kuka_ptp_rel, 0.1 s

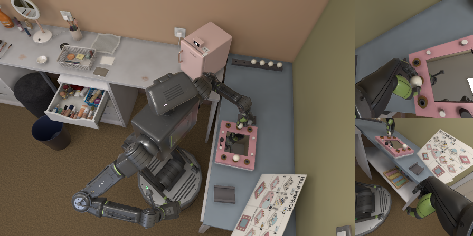R joints -40 57 21 135 86 -62 -25, 236 -244 119, -18 20 -96, 65 76 4, 26, tips 15 18 124, 15 75 126, 6 43 74, -10 40 66, -21 39 59. L joints -26 42 22 132 35 -100 60, 264 390 85, -23 -27 -93, -62 -70 36, 29, tips 16 -25 124, 23 -68 125, 6 -68 124, -10 -40 64, -21 -39 58. Torso joints 442. Base. Camera 406 -414 1441, -31 38 -87, 78 62 0

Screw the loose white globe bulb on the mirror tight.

R: GRIP(26.2)
L: PTP_REL {A1 -1.61, A2 2.33, A3 0.47, A4 -0.78, A5 3.59, A6 4.20, A7 -8.86}
L: GRIP(13.0)
L: SET_thumb({thumb_x -0.3, thumb_y -3.1, thumb_z -1.3})
L: SET_index({index_x 0.7, index_y 3.1, index_z -0.1})
L: SET_middle({middle_x -0.5, middle_y 2.4, middle_z -0.3})
L: SET_ring({ring_x 0.0, ring_y -0.5, ring_z -1.7})
L: SET_little({little_x 0.5, little_y -0.6, little_z -1.7})
